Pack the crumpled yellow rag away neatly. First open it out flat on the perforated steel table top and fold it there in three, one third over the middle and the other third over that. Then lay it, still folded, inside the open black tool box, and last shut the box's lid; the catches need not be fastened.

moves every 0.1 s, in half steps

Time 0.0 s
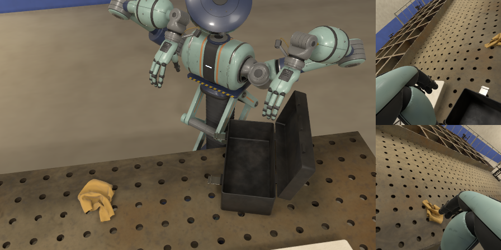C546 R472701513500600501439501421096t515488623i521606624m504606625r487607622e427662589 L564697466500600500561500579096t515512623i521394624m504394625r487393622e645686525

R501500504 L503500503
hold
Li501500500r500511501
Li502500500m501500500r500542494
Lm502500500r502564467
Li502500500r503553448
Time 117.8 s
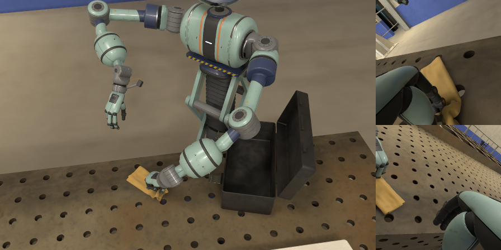C546 R415762515500600500457500410043t515518624i524576625m506575626r490540566e395680609 L456799454499600500578501438000t514467624i525453625m508452625r490460564e542715467

L502488510t504467486r500500497
L500468511
L497448510501500502500m498514492r500500497
L495442510m498515492r500499497
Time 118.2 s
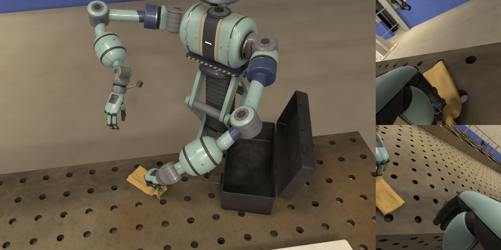C546 R414762515500600500457500410043t515518624i524576625m506575626r490540566e395680609 L456794456499600501578501438000t514467624i525453625m506451625r490460561e544711465

L496442512e482478503
L498446511r500499497e482480503
L498464507t504466485r500499498e481494507
Le474512510
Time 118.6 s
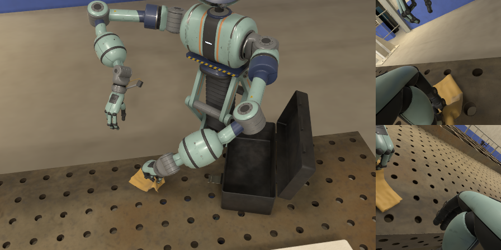C546 R415762515500600500457500410043t515518624i524576625m506575626r490540566e395681610 L454784457499600501578501438000t514467624i525453625m506452625r490459557e546705464

Lr500499499
Lr500499499
L504490505r500499499
L504460511499502498500
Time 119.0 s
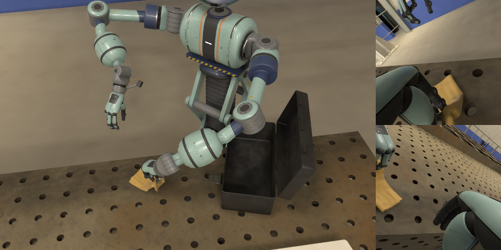C546 R415762515500600500457500410043t515518624i524576625m506575626r490540566e395680610 L454784457499600501578501437000t514467624i525453625m506452625r490457556e546704464

L506426515497506497500
L506408517494508496500e485452501
Re501504480 L508408516496508495500e482450505
L507408519496508495500e483454506
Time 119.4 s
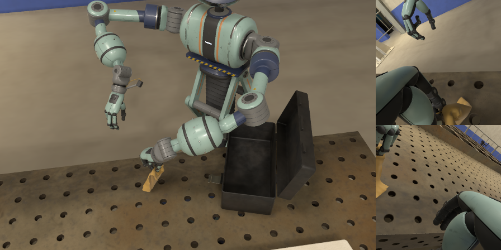C546 R415762515500600500457500410043t515518624i524576625m506575626r490540566e395680610 L456766460502600498575498434000t514467624i525453625m506452625r490457556e548692462

L511412517496508495500e483462506
L518414514496510495500e490466506
L530420510495510493500e498470505
L543426505493510494500e508468503
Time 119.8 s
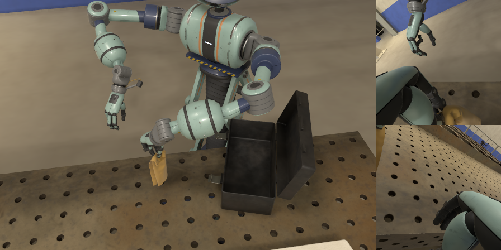C546 R414762515500600500457500410043t515518624i524576625m506575626r490540566e395681610 L459748462505600494570492429000t514467624i525453625m506452625r490457556e552680463

L556436502493510494500m499515491e518470502
L571444496493512494500e530476499
L581446493493512494500
L584450491493512492500
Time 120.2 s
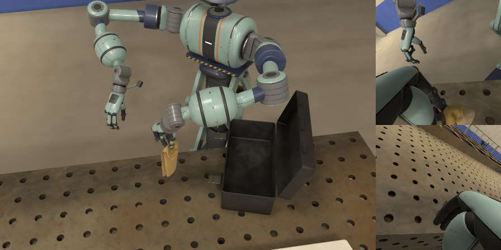C546 R414762515500600500457500410043t515518624i524576625m506575626r490540566e395681610 L471737461508599489564486424000t515467624i525453625m506452625r490457556e563672463

L584452491493512492500
L584454496495514493500e538486505
L584460502498516494500
L582466513502518495500
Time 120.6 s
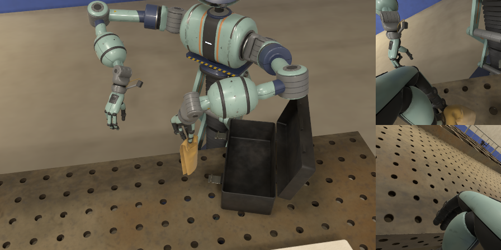C546 R415762515500600500457500410043t515518624i524576625m506575626r490540566e395681610 L492726459512598483554479419000t515467624i525453625m506452625r490457556e578668464

L579472521505520496500
L576480531509522496500e529506502
L574486538514524497500
L574490547518526497500
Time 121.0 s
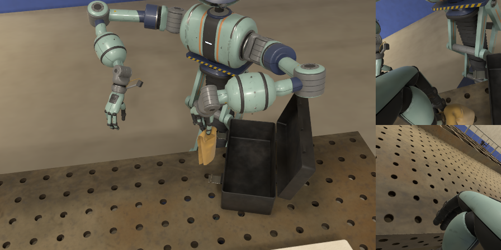C546 R415762515500600500457500410043t515518624i524576625m506575626r490540566e395681610 L508722465511599487540484410000t515467624i525453625m506452625r490457556e591669466

L572496554523528498500
L571498556523528500500e519522499
L569498557523528500500e518516502
L569498557523530500500e515518501
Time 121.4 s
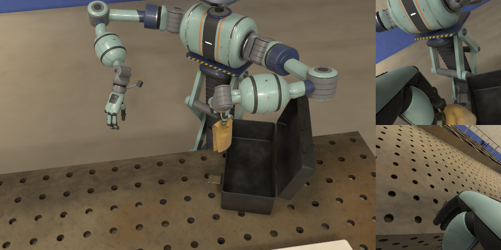C546 R415762515500600500457500410043t515518624i524576625m506575626r490540566e395681610 L524721477510599501519499402000t515467624i525453625m506453625r490457556e601674468

L569500557523530498500e515522501
L569500557523528498500e513520501
L569500557525528499500e513522501
L569498557525528499500e511518502
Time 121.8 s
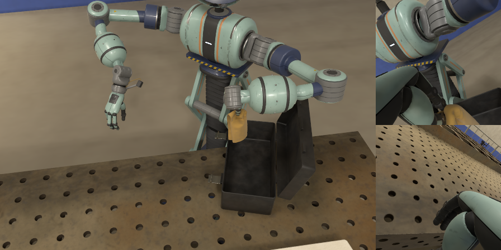C546 R415762515500600500457500410043t515518624i524576625m506575626r490540566e395681610 L539721489513598516497516401000t515466624i525453625m506453625r490457556e610679470

L569500557523528498500e510514503
L569500557523528498500
L563498553522526500500
L541498534515518499500
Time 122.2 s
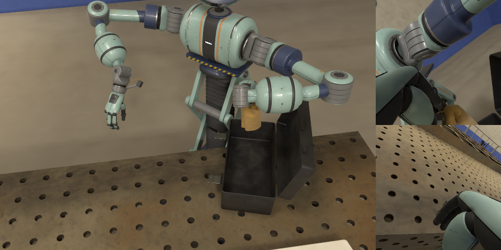C546 R415762515500600500457500410043t515518624i524576625m506575626r490540566e395681610 L553721502518594529477532408000t515466624i525453625m506453625r490457556e617684474

L514498514
hold
hold
hold
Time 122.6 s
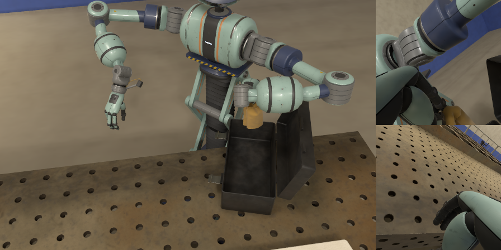C546 R414762515500600500457500410043t515518624i524576625m506575626r490540566e395681610 L555721503520593530475534410000t515466624i525453625m506453625r490457556e617684474

L503500501
hold
hold
hold
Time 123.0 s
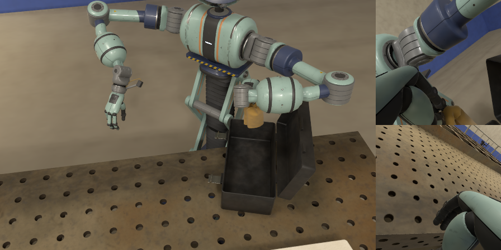C546 R415762515500600500457500410043t515518624i524576625m506575626r490540566e395681610 L555722503520593530475535410000t515466624i525453625m506453625r490457556e617684474

hold
hold
hold
hold
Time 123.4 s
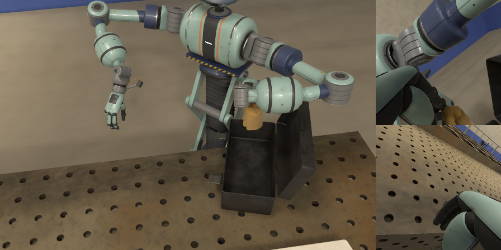C546 R415762515500600500457500410043t515518624i524576625m506575626r490540566e395681610 L555722503520593530475534409000t515466624i525453625m506453625r490457556e617684474

hold
hold
hold
hold
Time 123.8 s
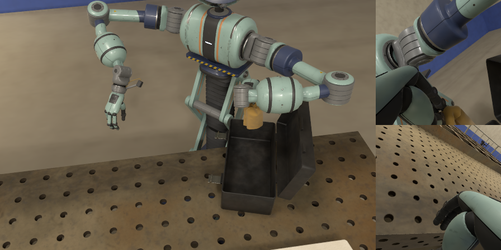C546 R415762515500600500457500410043t515518624i524576625m506575626r490540566e395681610 L555722503520593530475534409000t515466624i525453625m506453625r490457556e617684474

hold
hold
hold
hold
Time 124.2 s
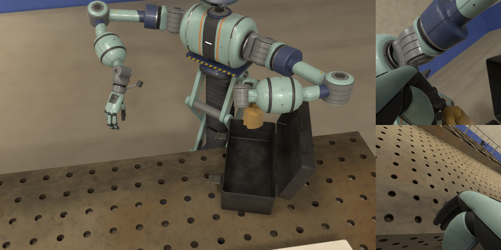C546 R415762515500600500457500410043t515518624i524576625m506575626r490540566e395681610 L555722503520593530475534409000t515466624i525453625m506453625r490457556e617684474

hold
hold
hold
hold
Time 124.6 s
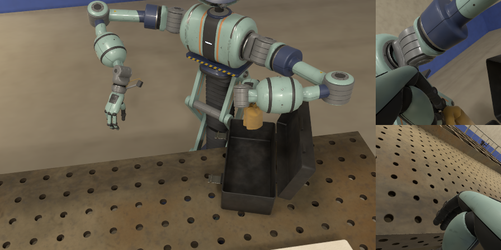C546 R415762515500600500457500410043t515518624i524576625m506575626r490540566e395681610 L555722503520593530475534409000t515466624i525453625m506453625r490457556e617684474

hold
hold
hold
L501502504
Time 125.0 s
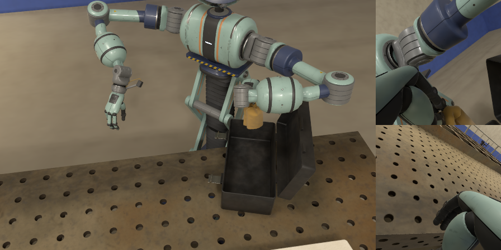C546 R415762515500600500457500410043t515518624i524576625m506575626r490540566e395681610 L555722503520593530475534409000t515466624i525453625m506453625r490457556e617684474

L503524507
L504548511
L505560513
L506562515
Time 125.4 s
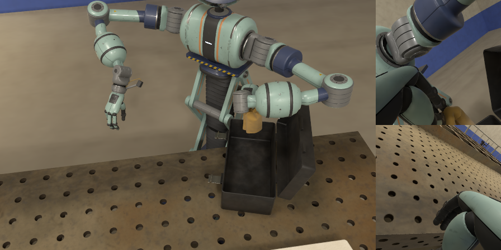C546 R415762515500600500457500410043t515518624i524576625m506575626r490540566e395681610 L555730504520593530475535410000t515466624i525453625m506453625r490457556e617687474

L506560515e477510485
L505560513e475506484
L505560513
L504560511498500501500
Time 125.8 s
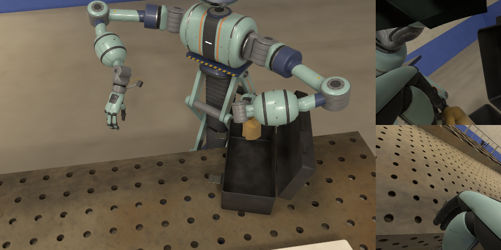C546 R415762515500600500457500410043t515518624i524576625m506575626r490540566e394680609 L556744507520593531475535410000t515466624i525453625m506453625r490457556e616690473

L503556507
L502548499
L499536481
L496526467
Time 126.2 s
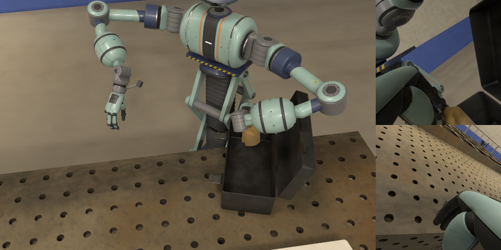C546 R415762515500600500457500410043t515518624i524576625m506575626r490540566e394681609 L555754507520593530475535410000t515466624i525453625m506453625r490457556e614693471

L495520459
L494518457e461496481
L494518457
L495516459
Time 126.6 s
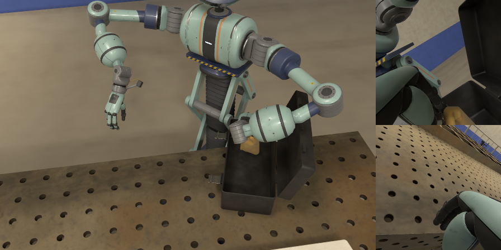C546 R415762515500600500457500410043t515518624i524576625m506575626r490540566e395681610 L554760496519593530475535410000t515466624i525453625m506453625r490457556e610693469

L500510477
hold
hold
L501498504
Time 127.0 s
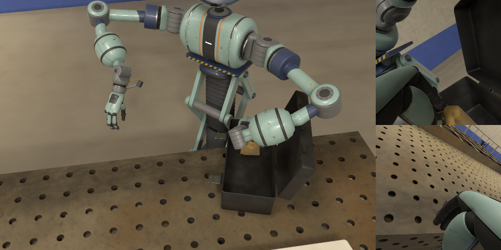C546 R415762515500600500457500410043t515518624i524576625m506575626r490540566e395681610 L553761493519593530475534410000t515466624i525453625m506453625r490457556e609693469

L501498502
hold
hold
hold
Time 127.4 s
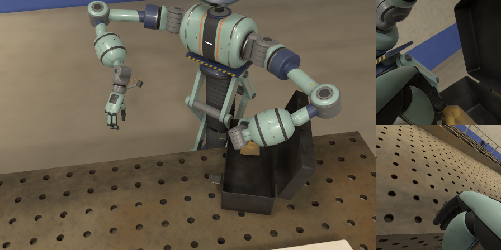C546 R415762515500600500457500410043t515518624i524576625m506575626r490540566e395681610 L553761493519593530475534410000t515466624i525453625m506453625r490457556e609693468

hold
L500516483494500502500
L496536461488500502500
L495542453486500503500
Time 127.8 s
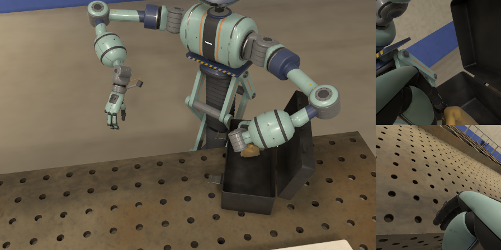C546 R415762515500600500457500410043t515518624i524576625m506575626r490540566e395681610 L552765488518595526475530408000t515466624i525453625m506453625r490457556e608694468

L495542453486500503500
L495542455486500503500
L495542455486500503500e457504482
L495542453487500505500
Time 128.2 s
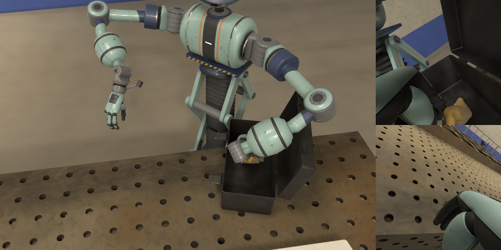C546 R415762515500600500457500410043t515518624i524576625m506575626r490540566e395681610 L551775477516597517474521406000t515466624i525453625m506453625r490457556e603695466

L495540453485500506500
L495540455484500504500
L494540455486500503500
L494538457486500503500
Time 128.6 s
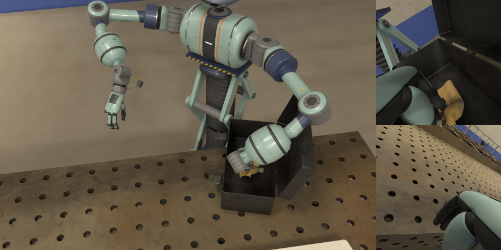C546 R415762515500600500457500410043t515518624i524576625m506575626r490540566e395681610 L549784466513599508474511404000t515466624i525453625m506453625r490457556e599698464

L495534459484500504500
L498530460482500505500
L497528465482500505500
L497526471484502504500e464508490
